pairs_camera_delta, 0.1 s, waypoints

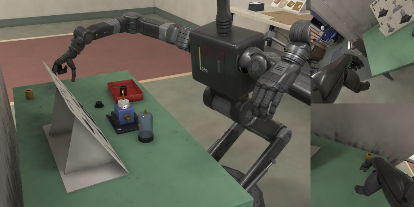R -413 -108 1476, 8 98 16, -97 11 -20, 52, tips 15 13 124, 24 80 125, 7 80 125, -10 40 66, -21 39 60. L 298 16 871, 0 89 45, 82 -26 51, 52, tips 15 -13 124, 21 -80 125, 4 -80 125, -12 -81 122, -28 -83 109. Base. Camera 652, 0 -89 -45

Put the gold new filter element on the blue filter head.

R: position x=-129 y=+3 z=-1 rotation rx=-7.8 ry=+18.4 rz=+9.5 grip=-1 thumb thumb_x=+0 thumb_y=+0 thumb_z=+0 index index_x=+0 index_y=+0 index_z=+0 ring ring_x=+0 ring_y=+0 ring_z=+0 little little_x=+0 little_y=+0 little_z=+0 | L: position x=+1 y=+0 z=+0 grip=+1 thumb thumb_x=+1 thumb_y=+0 thumb_z=+0 index index_x=+0 index_y=+0 index_z=+0 middle middle_x=+0 middle_y=+0 middle_z=+0 ring ring_x=+0 ring_y=+1 ring_z=+0 | base forward=+0 left=+1 turn_left=+0.0
